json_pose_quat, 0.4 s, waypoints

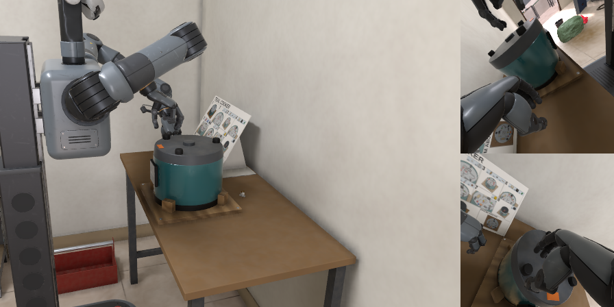R 356 155 267, 0 0 -100, 95 -30 0, 55, tips 17 11 123, 27 83 125, 6 83 125, -13 40 67. L 410 330 113, 1 0 -100, -17 99 0, 29, tips 17 -24 123, 26 -70 125, 6 -69 124, -13 -40 67. Base. Camera 5 -1300 682, 36 87 -33, 93 -37 5
{"right": {"position": [0.356, 0.155, 0.267], "rotation": [0.001, -0.807, -0.590, -0.002], "gripper": 0.055, "thumb": [0.017, 0.011, 0.123], "index": [0.027, 0.083, 0.125], "middle": [0.006, 0.083, 0.125], "ring": [-0.013, 0.040, 0.067]}, "left": {"position": [0.410, 0.330, 0.113], "rotation": [0.003, -0.086, 0.996, 0.001], "gripper": 0.029, "thumb": [0.017, -0.024, 0.123], "index": [0.026, -0.070, 0.125], "middle": [0.006, -0.069, 0.124], "ring": [-0.013, -0.040, 0.067]}, "base": [0.000, 0.000, 0.000]}

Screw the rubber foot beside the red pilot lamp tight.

{"right": {"position": [0.355, 0.156, 0.307], "gripper": 0.056, "index": [0.027, 0.082, 0.125]}, "left": {"position": [0.410, 0.330, 0.114], "index": [0.026, -0.069, 0.125]}}
